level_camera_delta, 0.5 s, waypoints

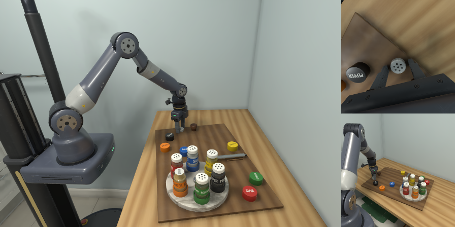R 22 530 921, 0 100 0, 47 0 89, 54. Base. Camera 556, -3 43 90, 100 6 0

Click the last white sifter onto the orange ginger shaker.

R500500500500500500470 B500500500
